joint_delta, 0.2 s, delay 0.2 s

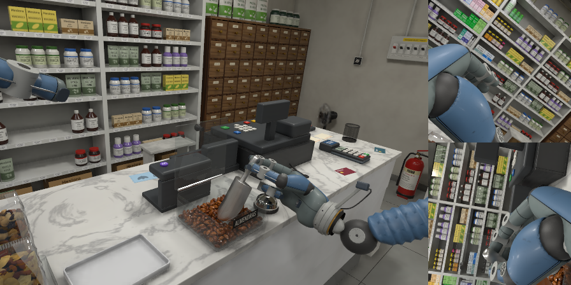R joints 54 71 87 99 -69 52 78, 759 -472 182, 72 61 33, 69 -70 -21, 14, tips 26 54 198, 41 95 200, 10 93 199, -19 69 90. L joints 135 51 44 128 -4 40 12, 714 100 480, 45 -86 -25, -89 -41 -20, 154, tips 26 17 196, 37 -167 199, 7 -168 200, -22 -169 194. Torso joints 252. Camera 282 133 523, 69 -63 -34, -66 -75 7

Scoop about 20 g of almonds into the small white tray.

R515526494506499466476486t504526492i498484495m500489494r500500500 Lt500500500
